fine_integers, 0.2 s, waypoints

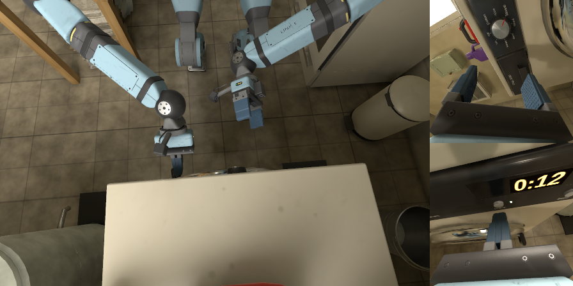R 830 -199 752, 82 0 -57, 0 -100 0, 0. L 719 5 796, 100 0 0, 0 54 -84, 77. Camera 938 -111 1363, -27 3 -96, 8 100 0
82990,-19942,75248,-27857,-49,-14512,0,71904,530,79583,-7793,14304,-7738,7724

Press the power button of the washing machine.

82568,-19982,75226,-27901,-35,-14384,0,71900,560,79588,-7738,14232,-7773,7724
